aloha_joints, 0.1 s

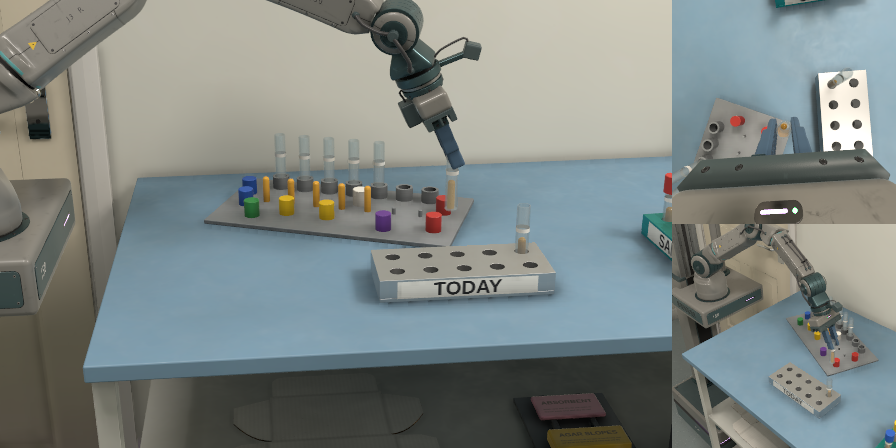R joints -16 50 -29 67 32 45 -18, 789 20 999, 40 2 -91, 3 -100 -1, 19. Torso joints 533. Base. Camera 501 -1449 1492, 7 92 -38, 100 -8 -1
[-0.286, 0.875, -0.501, 1.173, 0.556, 0.791, -0.321, 0.17, 0.533, 0.000, 0.000, 0.000]

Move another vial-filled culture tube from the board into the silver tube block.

[-0.191, 0.924, -0.513, 1.073, 0.559, 0.841, -0.287, 0.15, 0.532, 0.000, 0.000, 0.000]
